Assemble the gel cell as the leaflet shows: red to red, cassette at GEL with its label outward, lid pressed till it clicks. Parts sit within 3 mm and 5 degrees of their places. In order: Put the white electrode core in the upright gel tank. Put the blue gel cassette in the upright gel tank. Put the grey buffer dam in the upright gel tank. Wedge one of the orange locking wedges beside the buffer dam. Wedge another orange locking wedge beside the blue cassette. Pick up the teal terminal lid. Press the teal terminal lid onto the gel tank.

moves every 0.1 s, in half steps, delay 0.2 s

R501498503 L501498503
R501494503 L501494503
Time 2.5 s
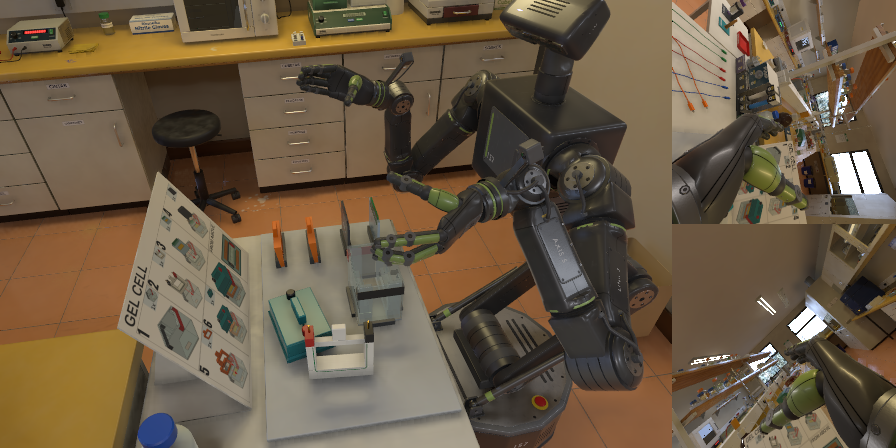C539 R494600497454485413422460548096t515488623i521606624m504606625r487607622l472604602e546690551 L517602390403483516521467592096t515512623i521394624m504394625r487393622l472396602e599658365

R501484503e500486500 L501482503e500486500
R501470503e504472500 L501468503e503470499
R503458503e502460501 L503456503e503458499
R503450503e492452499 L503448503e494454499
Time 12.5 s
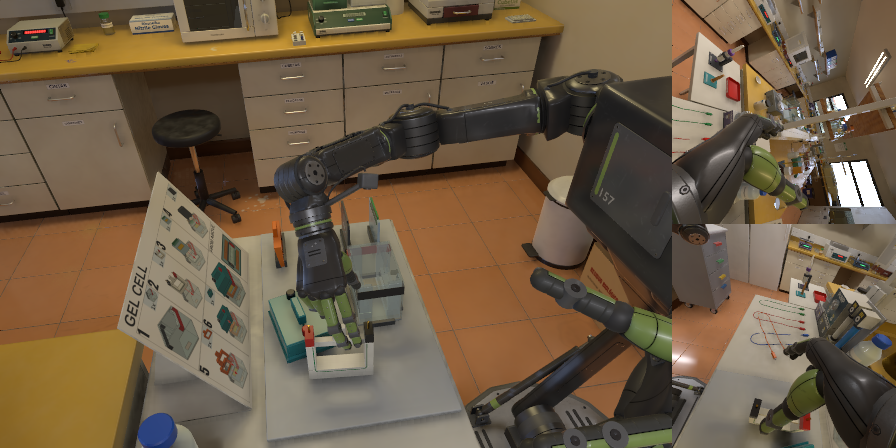C539 R503642380534594497497498400096t515488623i523606624m506606625r490541566l479539560e536606461 L536570304403483517522467592096t515512623i521394624m504394625r487393622l472396602e618626279

R477480525493494505500e499478498
R483486519495496504500e498484494
R491488512497496503500e501488496
R500496506498498501500
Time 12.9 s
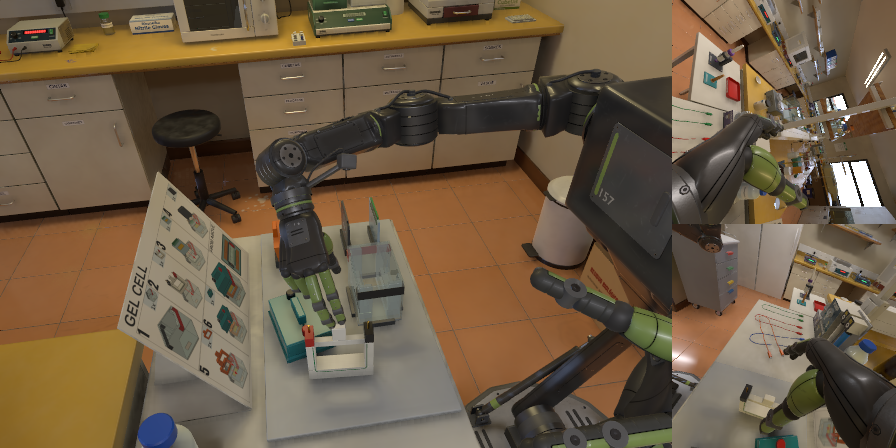C539 R497638386532595494503493400096t515488623i523606624m506606625r490541566l479539560e535601461 L536570304403483517522467592096t515512623i521394624m504394625r487393622l472396602e619626279

R501498504
hold
hold
hold
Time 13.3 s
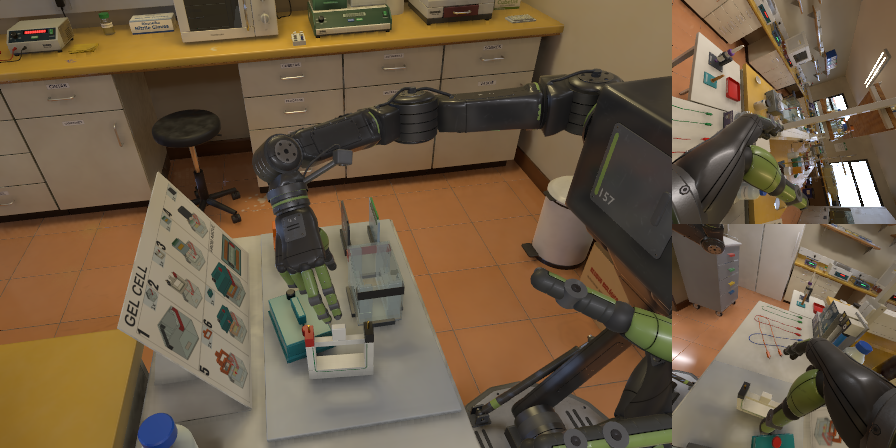C539 R496638386531595494504492400096t515488623i523606624m506606625r490541566l479539560e535601461 L536570304403483517522467592096t515512623i521394624m504394625r487393622l472396602e619626279

hold
R505496502
R506496504
hold
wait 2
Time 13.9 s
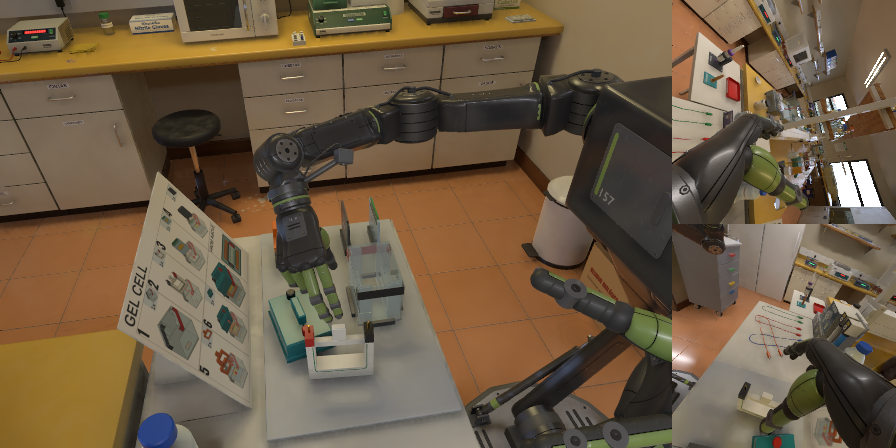C539 R496637386531595494504492400096t515488623i523606624m506606625r490541566l479539560e535600462 L536570304403483517522467592096t515512623i521394624m504394625r487393622l472396602e618626279

R504514501t500510501i500486501m500489500
R506534500t500512501i500485501m500488500
R506554500t500513501i501487500m500488500
R506562500t500512500i501489500m500488500
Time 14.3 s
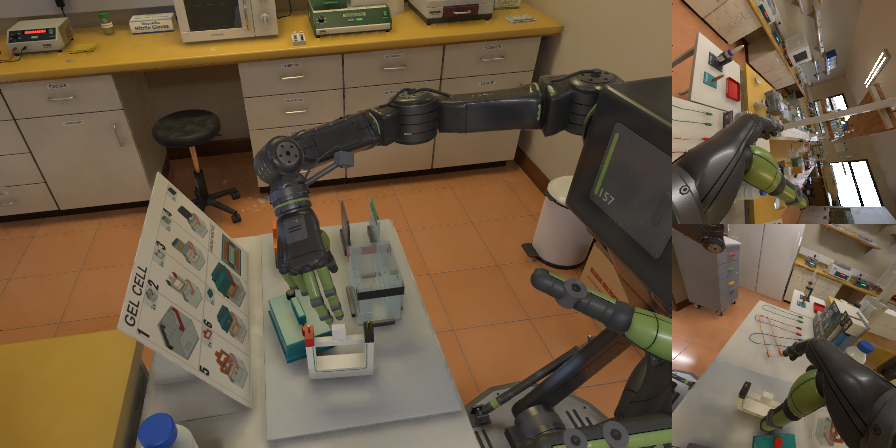C539 R497641386532595494504492400085t515496624i523594626m506598625r490541566l479539560e535603462 L536570304403483517522467592096t515512623i521394624m504394625r487393622l472396602e618626279

R508554499t500513500i500488500m500488500
R506536500t500512500i500488500m500488500
R504516501t500511500i500488500m500488500
R503504503t500510500i500495500m500488500
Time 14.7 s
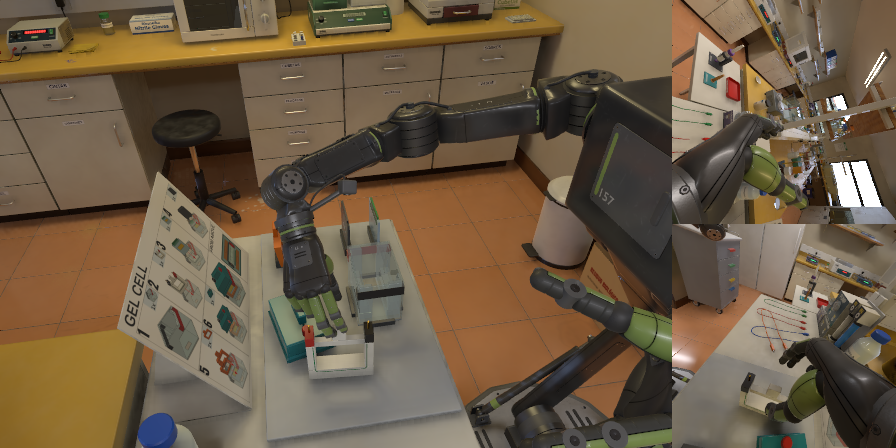C539 R498653385532595493504492400055t515511624i524580625m506583625r490541566l479539560e536609461 L536570304403483517522467592096t515512623i521394624m504394625r487393622l472396602e618626279

Rt500508500i500495500m500495500
Rt500502500m501496500
Rt500503500
Rt500504499i500497499m500496499r500500499l500500499
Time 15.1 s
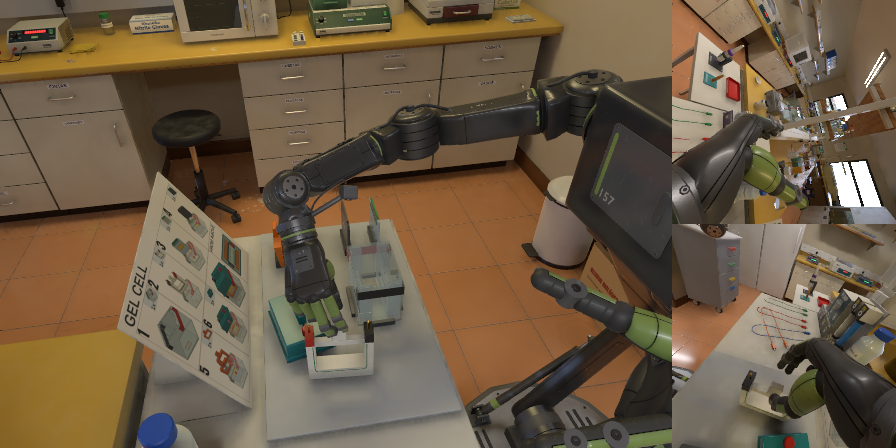C539 R498654385531595493504492400037t515520624i524572625m506574625r490541566l479539560e536609462 L536570304403483517522467592096t515512623i521394624m504394625r487393622l472396602e618626279

R501504502t500505500i500495500m500495500
R500516500t500504500m500495500
R500524500t500503500i500496500m500496500
R501528502t500504500i500495500m500495500r500500501
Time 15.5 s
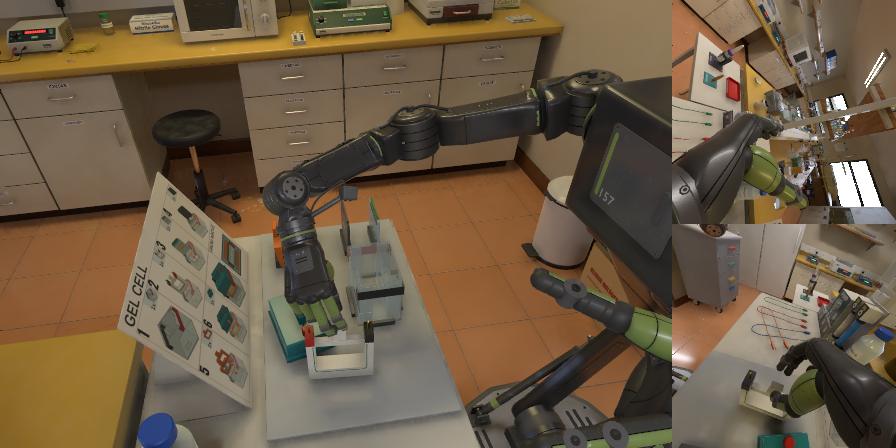C539 R498655385531595493504492400028t515525624i524567625m506568625r490540565l478539559e537610461 L536570304403483517522467592096t515512623i521394624m504394625r487393622l472396602e618626279

R501528502t500504500i500495500m500495500l500500501e502508493
R501524504t500504500i500496500m500495500e502506493
R503514503t500504500i500495500m500495500
Rt500504500i500495500m500495500l501500500
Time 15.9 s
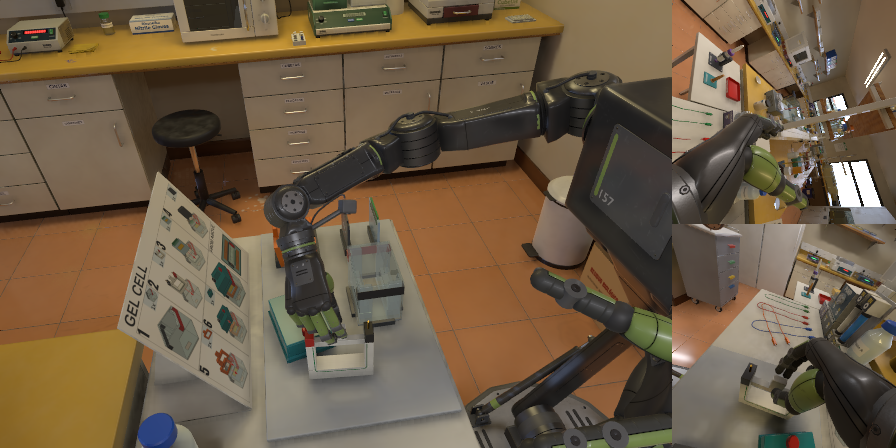C539 R497662385532595493504492400018t515529624i524562625m506562625r490540566l478539560e537613460 L536570304403483517522467592096t515512623i521394624m504394625r487393622l472396602e618626279

Rt500504500i500495500m500495500
Rt500504500i500495500m500495500
R501498504t499500500i500495500m500499500
Rt500505499i499498499m500498499r500500499
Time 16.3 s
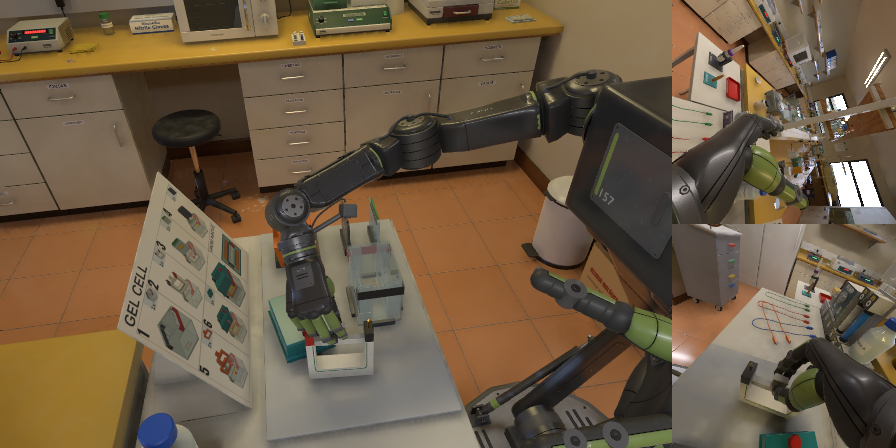C539 R498662385532595493504492400010t515532625i524557626m507557626r490540566l479539560e537613459 L536570304403483517522467592096t515512623i521394624m504394625r487393622l472396602e618626279

Rt501514495i498495497m499494496r500500497l500500498
R503492501t502523492i498492496m499490495l500500497
R503476501t502523491i498490496m499490495r500500497l501500497
R501460504499508503500i498489496r500500497l501501497
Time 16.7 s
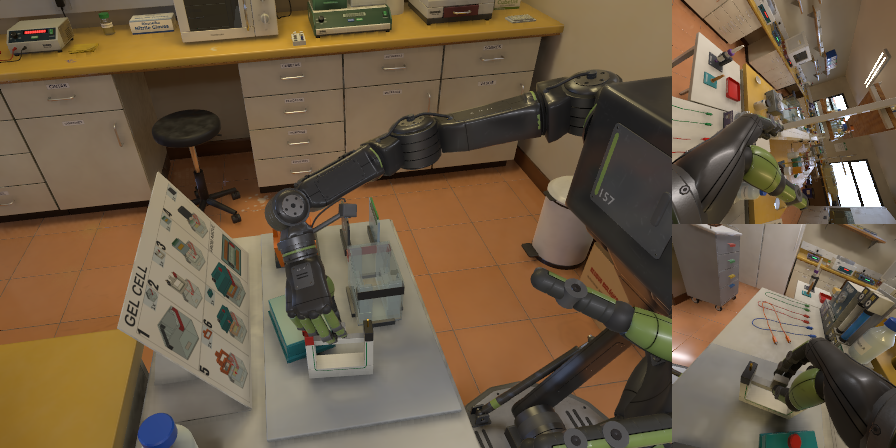C539 R497662385532595493504492400007t515534624i524556625m506556625r490540564l479539558e537613459 L536570304403483517522467592096t515512623i521394624m504394625r487393622l472396602e618626279

R502450506499518503500m499489495r500500497
R503442509500528500500t502521492r500500497l500500498
R508436510499534498500r500500497l500500498
R509436514499538498500e508466565
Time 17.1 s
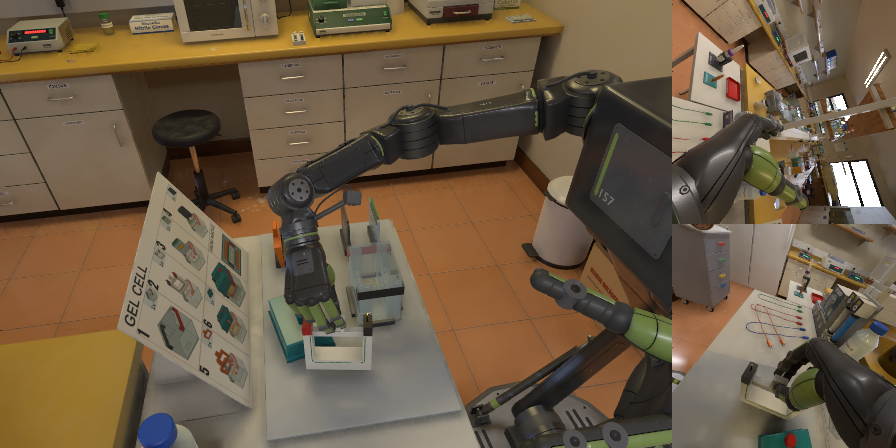C539 R497653386530595490492492401006t515535624i524556625m506556625r490540561l479540555e537609468 L536570304403483517522467592096t515512623i521394624m504394625r487393622l472396602e618626279

R510438518497538499500r500501497l500501498e510460564
R510440522498538501500 L503498501
R514444527500538500500
R516446533499538498500i497488495r500501499l500501498
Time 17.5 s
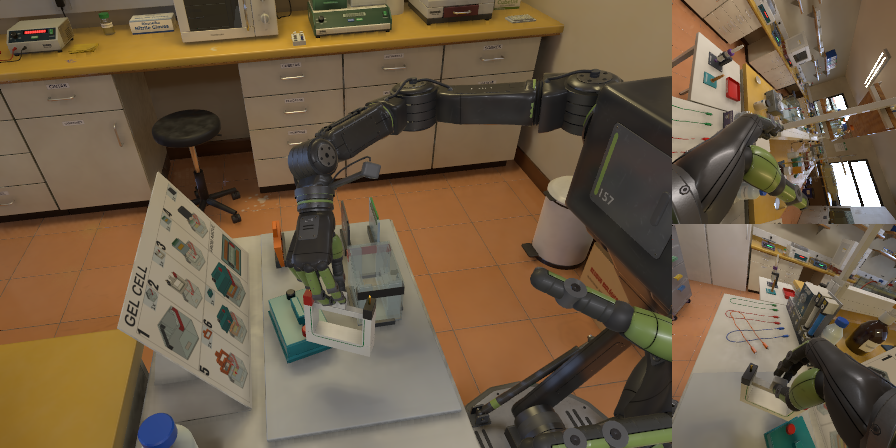C539 R499640389525595481464491407006t515535624i524556625m506556625r490541558l478541553e539601482 L536570304403483517522467592096t515512623i521394624m504394625r487393622l472396602e619626279

R518452540499538498500
R522458545499538498500
R524466551499538498500r499501499
R525474553499538498500
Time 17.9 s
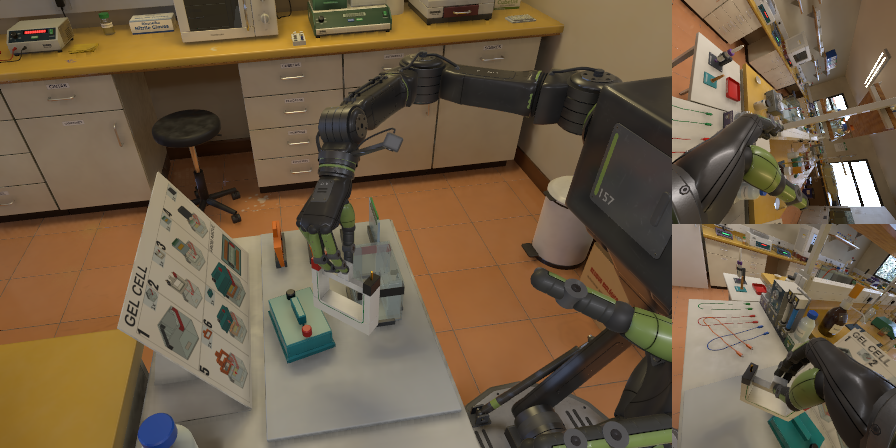C539 R502630397519595474439491422006t515535624i523556625m505556625r490542557l478542551e545593496 L536570304403483517522467592096t515512623i521394624m504394625r487393622l472396602e619626279

R526482555499538498500e541474556
R528490556499538498500
R528496556502538499500
R528502556502538499500
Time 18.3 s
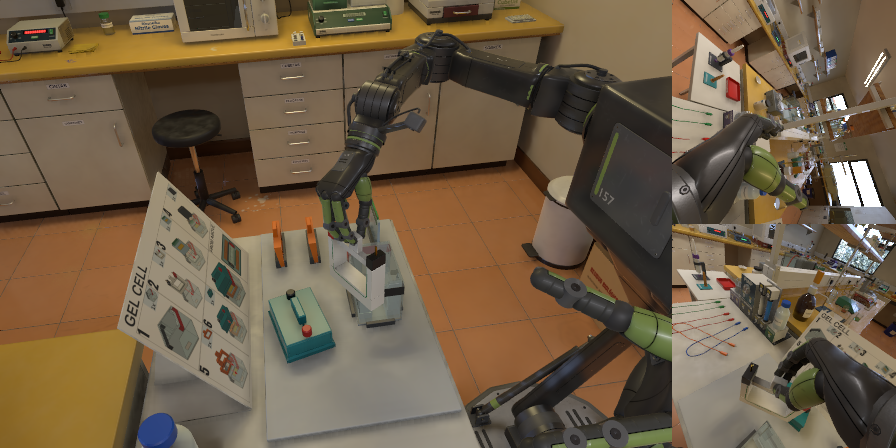C539 R507626408511594469419491442006t515535624i523556625m505556625r490542556l478542551e554588508 L536570304403483517522467592096t515512623i521394624m504394625r487393622l472396602e619626279

R526508556499538498500
R525510553499536498500
R524512549499534498500
R520510539500528500500
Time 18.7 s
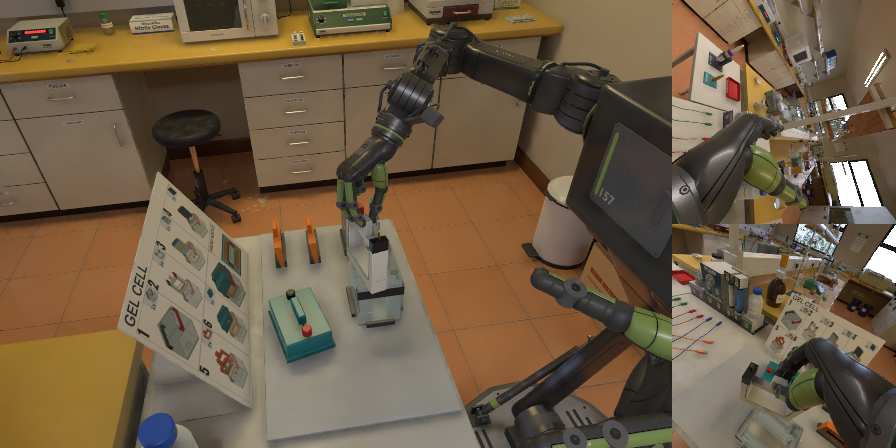C539 R512628421502595467406491468006t515535624i523556625m505556625r490542556l478542551e563589517 L536570304403483517522467592096t515512623i521394624m504394625r487393622l472396602e619626279

R518510532502524499500
R515510524502516499500
R511508519499510498500
R507504513
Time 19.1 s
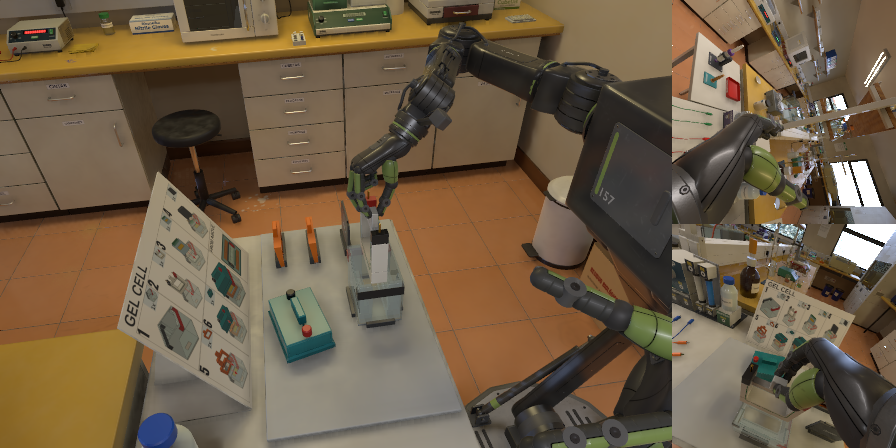C539 R515631428496595468401491485006t515535624i523556625m505556625r490542556l478542551e567590521 L536570304403483517522467592096t515512623i521394624m504394625r487393622l472396602e619626279

R504498505
R503498501503500501500
hold
hold
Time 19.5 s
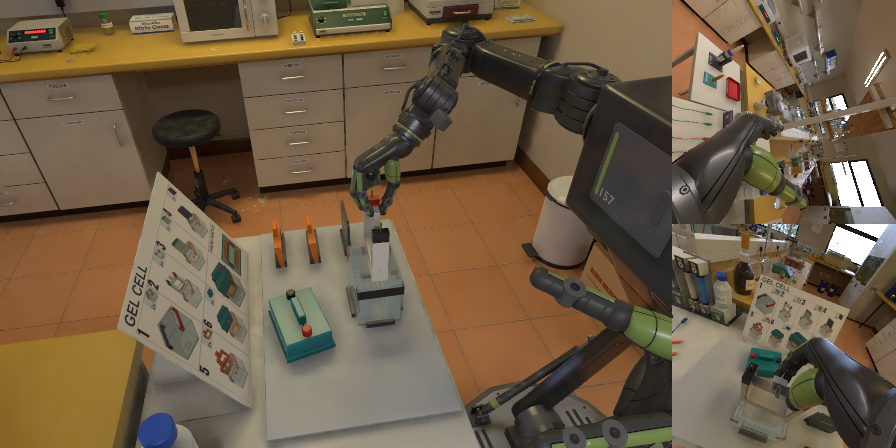C539 R516631430496595468401492488006t515535624i523556625m505556625r490542556l478542551e569591522 L536570304403483517522467592096t515512623i521394624m504394625r487393622l472396602e618626279

R503498501500496500500
R501500502498494501500t501520492r500501500
R501502502498494501500
R501504502
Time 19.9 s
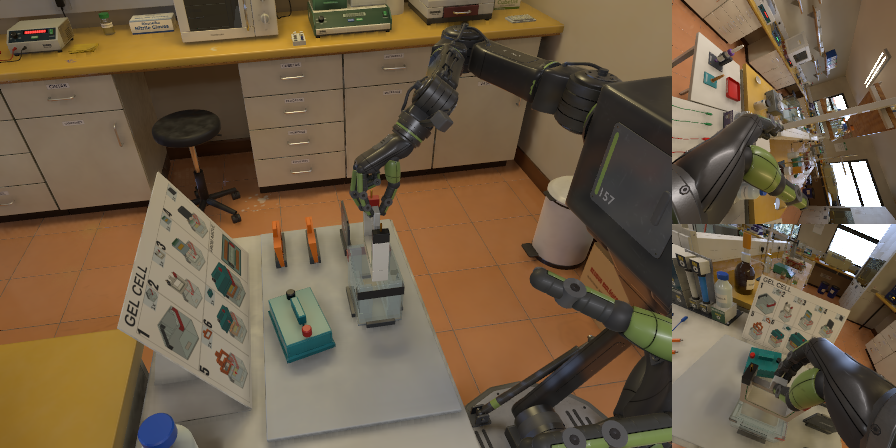C539 R516632430496595468401491486006t515535624i523556625m505556625r490543556l478542551e569591523 L536570304403483517522467592096t515512623i521394624m504394625r487393622l472396602e618626279

R501512502500496500500
R503522501
R503538501
R503552501
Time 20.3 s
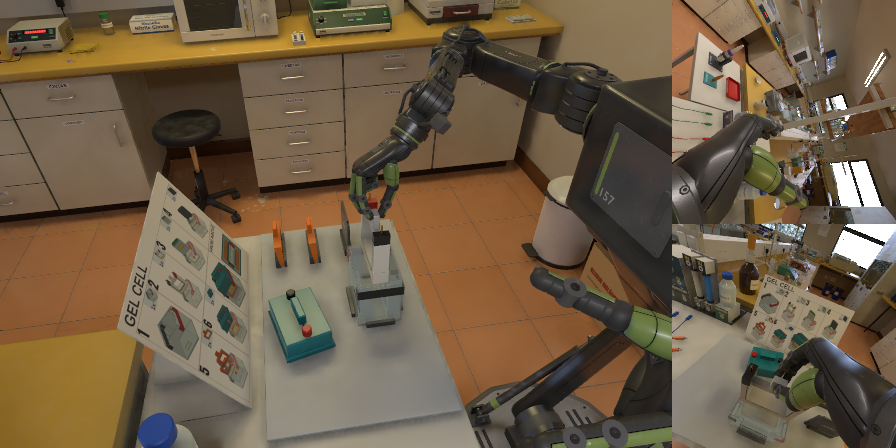C539 R516635430497595467402491483006t514535624i523556625m505556625r490543556l478542551e570592523 L536570304403483517522467592096t515512623i521394624m504394625r487393622l472396602e619626279

R501562502e497516497
R502560499e494514496
R502558499
R503552501
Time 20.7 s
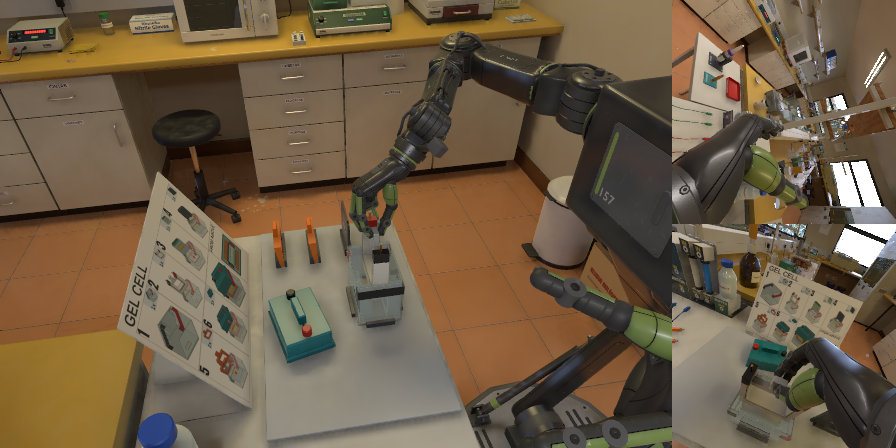C539 R515648430498594467402491483006t515534624i523556625m505556625r490543556l478542551e569596523 L536570304403483517522467592096t515512623i521394624m504394625r487393622l472396602e618626279

R503540501
R503528501
R503520501
R503514501
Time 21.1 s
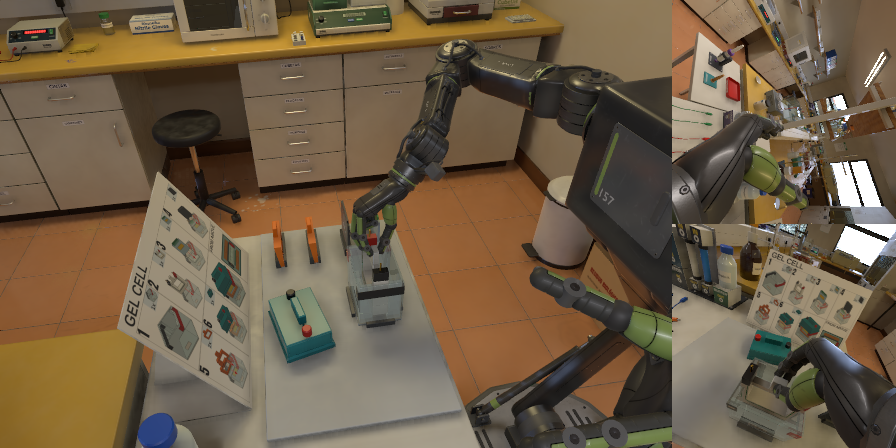C539 R515658430497594467402491483006t515534624i523556625m505556625r490543556l478542551e568600522 L536570304403483517522467592096t515512623i521394624m504394625r487393622l472396602e618626279

R503508501
hold
R503500501
hold
